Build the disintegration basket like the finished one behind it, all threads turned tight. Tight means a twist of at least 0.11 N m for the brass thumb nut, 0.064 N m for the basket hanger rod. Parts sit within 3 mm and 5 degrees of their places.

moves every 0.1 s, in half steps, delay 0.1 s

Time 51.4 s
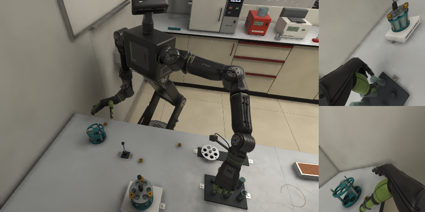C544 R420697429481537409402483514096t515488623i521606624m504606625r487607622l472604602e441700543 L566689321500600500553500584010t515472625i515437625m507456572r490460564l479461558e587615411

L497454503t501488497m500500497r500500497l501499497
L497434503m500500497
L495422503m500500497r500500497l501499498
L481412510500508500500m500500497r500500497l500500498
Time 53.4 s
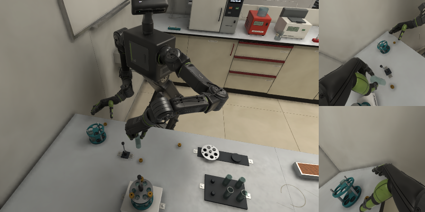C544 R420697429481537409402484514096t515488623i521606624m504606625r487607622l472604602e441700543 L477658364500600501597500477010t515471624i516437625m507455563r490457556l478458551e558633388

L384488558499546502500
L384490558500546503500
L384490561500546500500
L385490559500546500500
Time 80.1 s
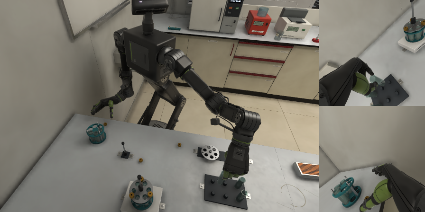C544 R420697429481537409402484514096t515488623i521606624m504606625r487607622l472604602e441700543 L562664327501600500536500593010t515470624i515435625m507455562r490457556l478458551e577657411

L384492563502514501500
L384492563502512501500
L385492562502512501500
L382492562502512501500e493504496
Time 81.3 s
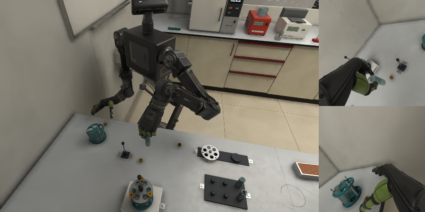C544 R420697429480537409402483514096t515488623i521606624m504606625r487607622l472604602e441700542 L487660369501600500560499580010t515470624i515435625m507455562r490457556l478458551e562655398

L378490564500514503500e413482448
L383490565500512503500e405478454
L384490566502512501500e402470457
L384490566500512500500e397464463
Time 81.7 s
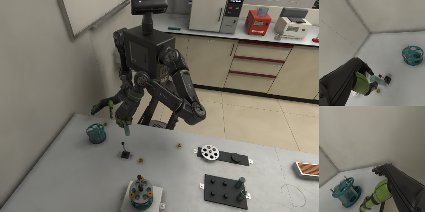C544 R420697429480537409402484514096t515488623i521606624m504606625r487607622l472604602e441700542 L462658382501600501567499574010t515470624i515435625m507455562r490457556l478458551e541650387

L385490565499512502500e392468475
L385490565500512503500e386472488
L390492563502512501500e387482500
L401496557500510500500
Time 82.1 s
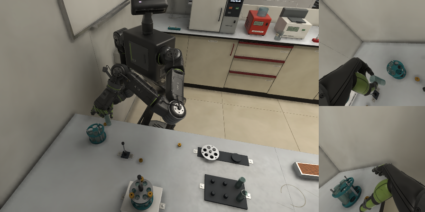C544 R420697429480537409402484514096t515488623i521606624m504606625r487607622l472604602e441701542 L437657396501600501573499568010t515470624i515435625m507455562r490457556l478458551e516644384

L418506548499510502500
L453526530
L480544514
L496544505
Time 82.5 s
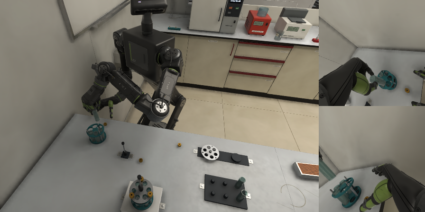C544 R419697429481537409402484514096t515488623i521606624m504606625r487607622l472604602e441701542 L425663402501600500576499565010t515470624i515435625m507455562r490457556l478458551e505647387

L502532501
L502514501
L500502503
hold
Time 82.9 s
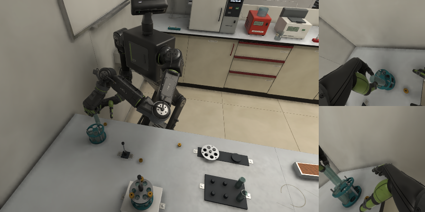C544 R420697429481537409402484514096t515488623i521606624m504606625r487607622l472604602e441701542 L425667402500600500576500565010t515470624i515435625m507455562r490457556l478458551e506649388

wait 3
L503498503
hold
hold
L503508503
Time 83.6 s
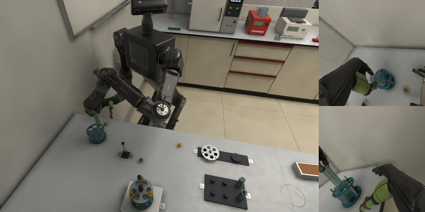C544 R420697429481537409402484514096t515488623i521606624m504606625r487607622l472604602e441701542 L425667403500600500576500565010t515470624i515435625m507455562r490457556l478458551e507649388

L502518504497500500500
L500524503
L500524503
L500520503
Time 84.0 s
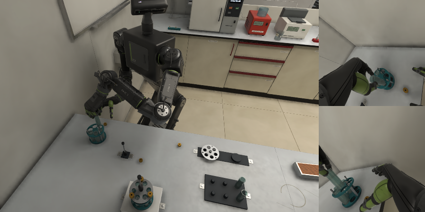C544 R420697429481537409402484514096t515488623i521606624m504606625r487607622l472604602e441701542 L425672403500600499576500565010t515470624i515435625m507455562r490457556l478458551e508652388

L500514503
L502516501
L502520501
L500530503
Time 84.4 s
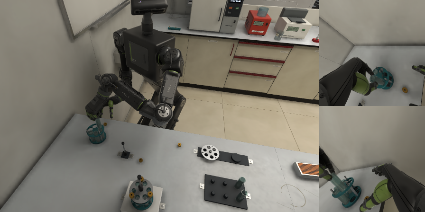C544 R420697429481537409402484514096t515488623i521606624m504606625r487607622l472604602e441701542 L425677403500600499576500565010t515470624i515435625m507455562r490457556l478458551e510654389

L499538502
L499540502e515514505
L502540501e515512505
L502534501
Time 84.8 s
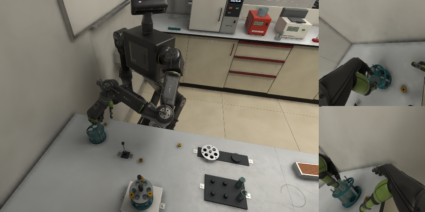C544 R420697429481537409402484514096t515488623i521606624m504606625r487607622l472604602e441700542 L425685403500600499576500565010t515470624i515435625m507455562r490457556l478458551e512658390

L500526503
L500516503
L500508503
L502504501
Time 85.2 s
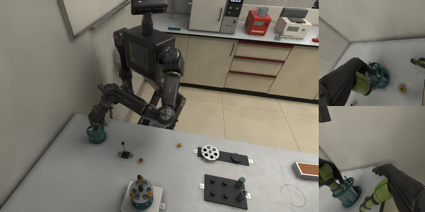C544 R420697429481537409402484514096t515488623i521606624m504606625r487607622l472604602e441700542 L425690403500600499576501565009t515470624i515435625m507455562r490457556l478458551e513659391

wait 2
L502498501
L502496501
L502494501
L503494503497500500500
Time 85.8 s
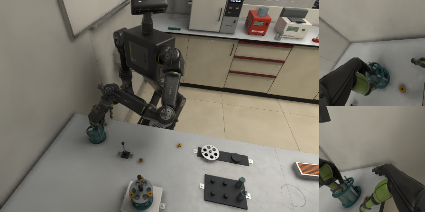C544 R420697429481537409402484514096t515488623i521606624m504606625r487607622l472604602e441700542 L425689402500600499576500565010t515470624i515435625m507455562r490457556l478458551e513659391

L502494504
L500496503497500500500
hold
L500496503497500500500
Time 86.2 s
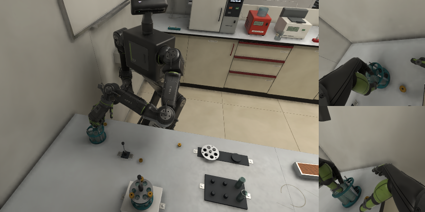C544 R420697429481537409402484514096t515488623i521606624m504606625r487607622l472604602e441700542 L425689403500600497576502565010t515470624i515435625m507455562r490457556l478458551e513659391

hold
L499498504497500500500
L500498506
L502498504497500500500
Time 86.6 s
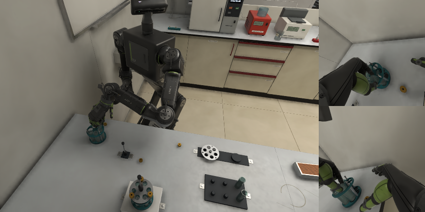C544 R420697429481537409402484514096t515488623i521606624m504606625r487607622l472604602e441700542 L425689403500600496576503565010t515470624i515435625m507455562r490457556l478458551e512659391

L500498503
L500500503498500499500
L500502503
L500502503
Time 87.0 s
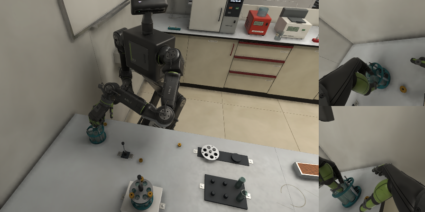C544 R420697429481537409402484514096t515488623i521606624m504606625r487607622l472604602e441700542 L425689403500600495576503565010t515470624i515435625m507455562r490457556l478458551e512659391

L500504503
hold
L502504501
hold
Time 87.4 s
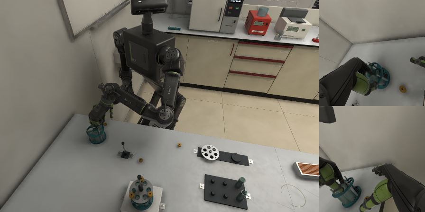C544 R420697429481537409402484514096t515488623i521606624m504606625r487607622l472604602e441700542 L425690403500600494576504564009t515470624i515435625m507455562r490457556l478458551e512660392

hold
L502500501
L502496501
L502496501
L502496501
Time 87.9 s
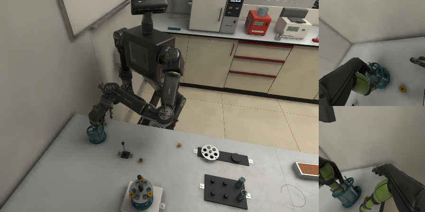C544 R420697429481537409402484514096t515488623i521606624m504606625r487607622l472604602e441700542 L425689403500600495576503564010t515470624i515435625m507455562r490457556l478458551e512660391

L502496501
L502496501502500501500
L502496501504500501500
L502498501
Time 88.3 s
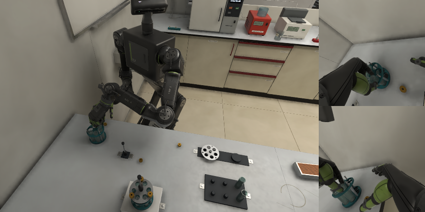C544 R420697429481537409402484514096t515488623i521606624m504606625r487607622l472604602e441700542 L425689403500600496576503565010t515470624i515435625m507455562r490457556l478458551e513660391

L500500500
hold
L500502503
L500502503
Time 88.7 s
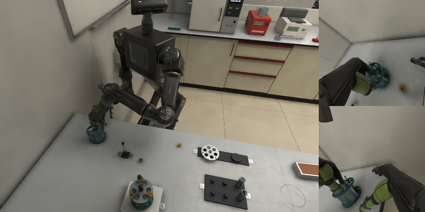C544 R420697429481537409402484514096t515488623i521606624m504606625r487607622l472604602e441700542 L425690403500600497576502565010t515470624i515435625m507455562r490457556l478458551e513660391

hold
hold
Lt501492498i501507498
Lt500497499i500502499
Lt500501500i500499500
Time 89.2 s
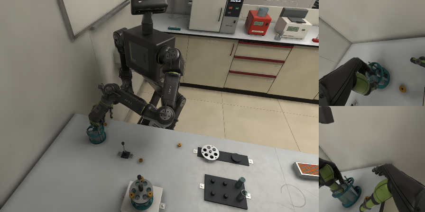C544 R420697429481537409402484514096t515488623i521606624m504606625r487607622l472604602e441700542 L425690403500600497576502565010t515470624i515435625m507455562r490457556l478458551e513660392

Lt500503500i500497500
Lt500505500i500496500
hold
Lt500504500i500499500m500501503r500501502l500501502
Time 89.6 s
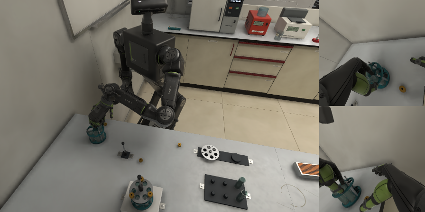C544 R420697429481537409402484514096t515488623i521606624m504606625r487607622l472604602e441700542 L425690403500600497576502565015t515474624i515431625m507455562r490457556l478458551e513660392

Li500499500m500501506r500501504l500501503
L502496501t500502500r500503505l501502506
L502484501m499500506r500501506l500501504
L500470503m499500506r500500504
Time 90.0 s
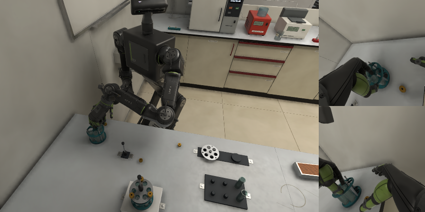C544 R420697429481537409402484514096t515488623i521606624m504606625r487607622l472604602e441700542 L425689403500600497576502565019t515476624i515430625m507456568r490460560l478460555e513659391

L500460503r500499503l500500502
L502452501m500500503r500500502
L507438498r500500502e492468485
L519432490502498501500m500500501l500500501
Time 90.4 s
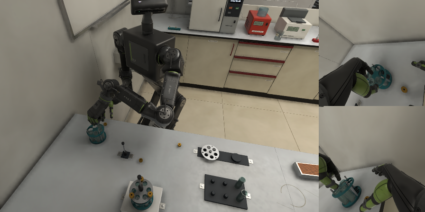C544 R420697429481537409402484514096t515488623i521606624m504606625r487607622l472604602e441700542 L425680403500600497576502565019t515477624i515429625m506456573r490459564l478460558e511655389

L551456465502494501500r500500501
L584484443501490498500
L602498432501490498500l501500501
L605502427500488500500
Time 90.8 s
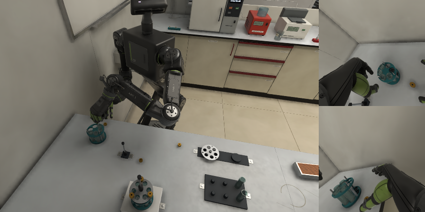C544 R420697429481537409402484514096t515488623i521606624m504606625r487607622l472604602e441701542 L438673393500600497573502569019t515477624i515429625m506457574r490459566l478460558e527651386

L604502429500488500500l501501501e628466505
L603502430500488500500
L603502430500488500500
L604502432501488498500
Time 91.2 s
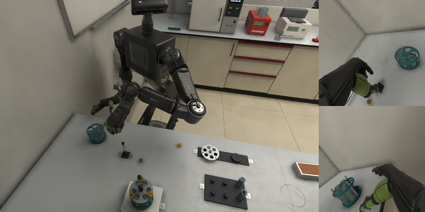C544 R420697429481537409402484514096t515488623i521606624m504606625r487607622l472604602e441700542 L461674377500600498566502575019t515477624i515429625m506457574r490460566l479461559e555643389

L608502437500488500500
L612502444500488500500
L617502453500488500500
L620500459500486500500
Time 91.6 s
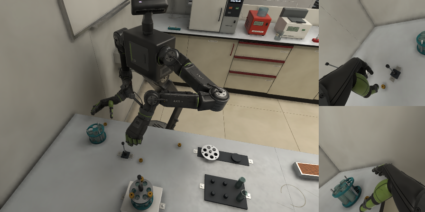C544 R420697429481537409402484514096t515488623i521606624m504606625r487607622l472604602e441700543 L486675363500600498559501580019t515477624i515429625m506457574r490460566l479461559e578625400

L621500465500486500500
L621500465500488500500e548406570
L619502463500488500500
L619502463500488500500
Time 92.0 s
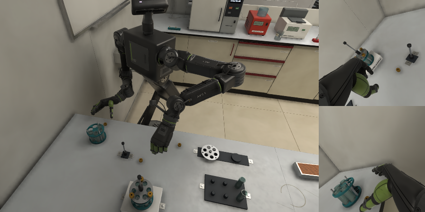C544 R420697429481537409402484514096t515488623i521606624m504606625r487607622l472604602e441700543 L512676355500600499551501586019t515477624i515429625m506457574r490460566l479461559e589605415

L619502463501488498500
L621502462500488500500
L619502463500488500500
L618502465501488498500
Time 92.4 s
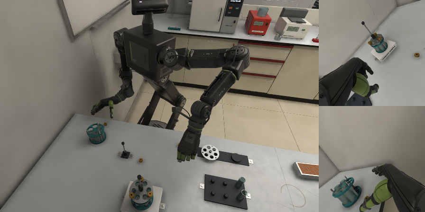C544 R420697429481537409402483514096t515488623i521606624m504606625r487607622l472604602e441700543 L539677347500600499543501590019t515477624i515429625m506457574r490460566l479461559e591595424

L618502465500488497500
L618502465498488499500
L619502463500488500500
L615502465501488498500
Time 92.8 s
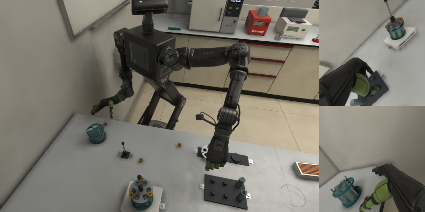C544 R420697429481537409402484514096t515488623i521606624m504606625r487607622l472604602e441700543 L566678338500600500534501594019t515477624i515429625m506457574r490460566l479461559e595600427

L608502467501488498500
L600502470501490498500
L582504476500492500500
L564508481498494499500
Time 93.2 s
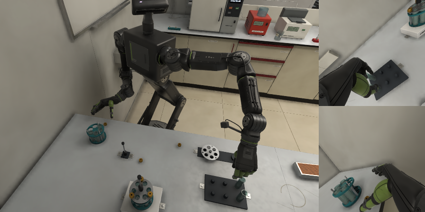C544 R420697429481537409402483514096t515488623i521606624m504606625r487607622l472604602e441700543 L590679331499600501526499596019t515477624i515429625m506457574r490460566l479461559e596609425

L535516490500496497500
L510524498
L500516500
hold
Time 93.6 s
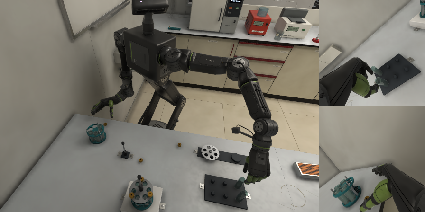C544 R420697429481537409402483514096t515488623i521606624m504606625r487607622l472604602e441700543 L596683329500600501524499597019t515477624i515429625m506457574r490460566l479461559e595612423

hold
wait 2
L496496502
L493496502
L494498500
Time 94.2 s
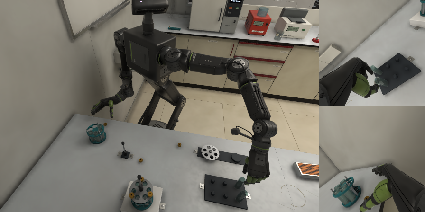C544 R420697429481537409402483514096t515488623i521606624m504606625r487607622l472604602e441700543 L596683329500600500524500597019t515477624i515429625m506457574r490460566l479461559e595612423

hold
hold
hold
L496512505
L495526506500498500500
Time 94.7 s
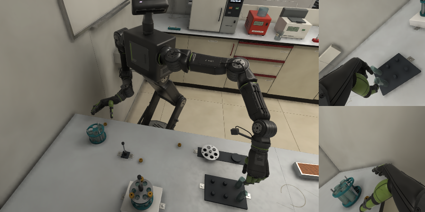C544 R420697429481537409402483514096t515488623i521606624m504606625r487607622l472604602e441700543 L596683329500600500524500597019t515477624i515429625m506457574r490460566l479461559e595612423

L496526505
L499518502
L499508502
hold
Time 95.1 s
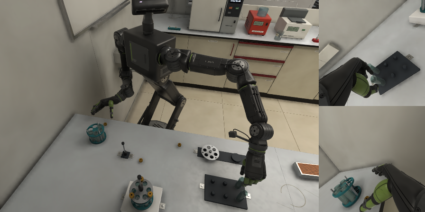C544 R420697429481537409402483514096t515488623i521606624m504606625r487607622l472604602e441700543 L596689330500600501523499597019t515477624i515429625m506457574r490460566l479461559e595613422

hold
L499498502
Lt500496500i500503500
hold
Lt500496500i500503500
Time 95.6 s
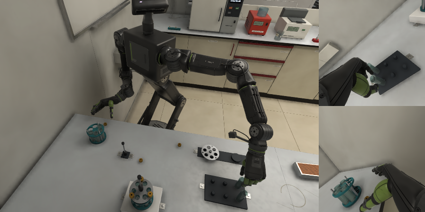C544 R420697429481537409402483514096t515488623i521606624m504606625r487607622l472604602e441700543 L596689330500600501523499597016t515474624i515431625m506457574r490460566l479461559e595613422

Lt500496500i500503500
Li500503500
Lt500497500i500503500
Lt500497500i500504500
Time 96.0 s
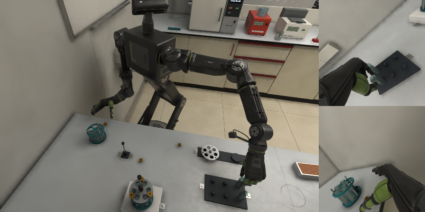C544 R420697429481537409402483514096t515488623i521606624m504606625r487607622l472604602e441700543 L596689330500600501523500597011t515471624i515434625m506457574r490460566l479461559e595613422

Lt500499500i500501500
Lt500495499i500505499m500500498r500500498l500500499
Lt501493498i501507498m500500497r500500497l500500497
L497494500t501491498i501508498m500500497l501500497
L497476500i501508498m500500497r500500497
L497454503m500500497r500500497l501499498
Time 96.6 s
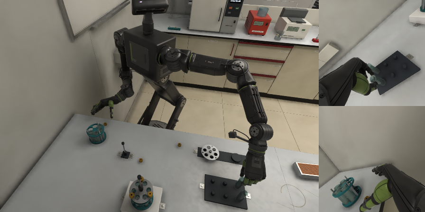C544 R420697429481537409402483514096t515488623i521606624m504606625r487607622l472604602e441700543 L596688330500600501523499597009t515469624i516434625m506456571r490460563l479461557e595613422

L497434503i501508498m500500497l500500498
L495420503500502500500m500500497r500500497l500500498
L475412510500508500500m500500497l500500498
L450416521500518500500m500500497r500499497l500499498
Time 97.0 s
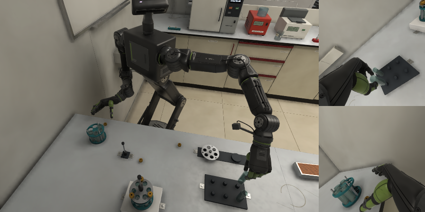C544 R420697429481537409402483514096t515488623i521606624m504606625r487607622l472604602e441700543 L594671331500600500526500597009t515469624i516434625m506456567r490460559l479461554e596607427

L416444533499530502500
L390474545500540500500t501490497i501510497m500499497l500499498
L377490550500544500500i501511497r499499498
L376494548500546500500l500499499
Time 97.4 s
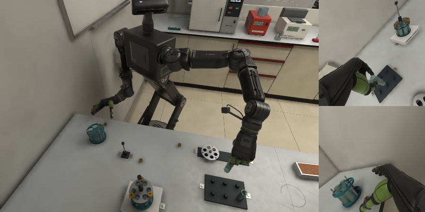C544 R420697429481537409402483514096t515488623i521606624m504606625r487607622l472604602e441700543 L572664340501600500551500586009t515469624i515435625m506455563r490459557l479459552e598604432

L376492548502546501500t501489497l500499499
L375492550502546501500r500498499
L375492550502546501500
L375492550502546501500
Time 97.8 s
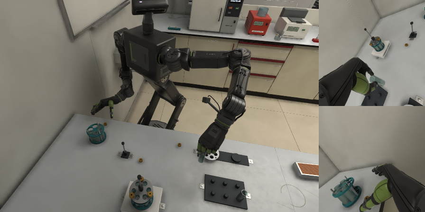C544 R420697429481537409402483514096t515488623i521606624m504606625r487607622l472604602e441700543 L546662350501600500577499563009t515469624i515435625m506455563r490457556l478458551e597605431

L375494550500544503500
L375494550500544503500
L376492551500546500500
L376492551500546500500
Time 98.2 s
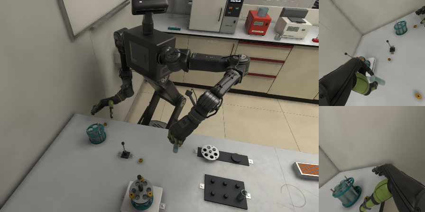C544 R420697429481537409402483514096t515488623i521606624m504606625r487607622l472604602e441700543 L519661361500600500594500533009t515469624i515435625m506455563r490457556l478458551e594609421

L376492551502544501500
L376492551502544501500
L377492550500544500500
L377490550500546500500
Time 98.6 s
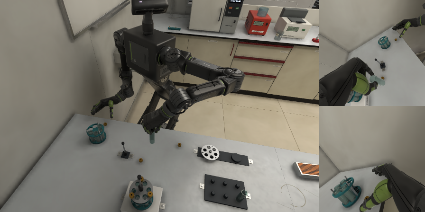C544 R420697429481537409402483514096t515488623i521606624m504606625r487607622l472604602e441700543 L492660372500600500600500500009t515469624i515435625m506455563r490457556l478458551e581620404

L376490551502546501500
L375492553502544501500
L378492553499544502500
L376492554499546502500e362530449
